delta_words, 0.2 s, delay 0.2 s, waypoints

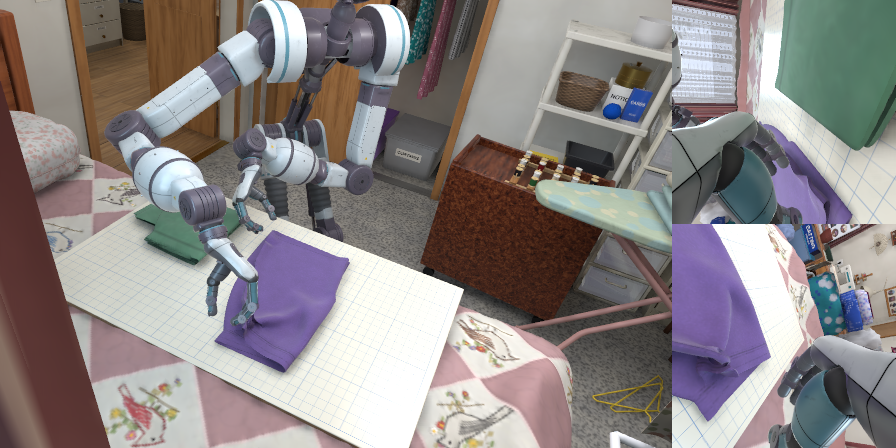R -135 836 804, -17 83 -54, 97 5 -23, 38, tips 21 29 153, 30 87 154, 6 87 154. L -100 891 1256, 66 67 -35, 52 -7 85, 56, tips 21 -20 153, 30 -96 155, 6 -96 154. Base. Camera 978, 8 57 82, 99 -14 0

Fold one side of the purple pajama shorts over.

R right 10 down 8 away 20 tipaway 15 cw 6 tipright 10 open 1t501500500 L right 1 open 1t500500500i500501500m500500500 B500500500
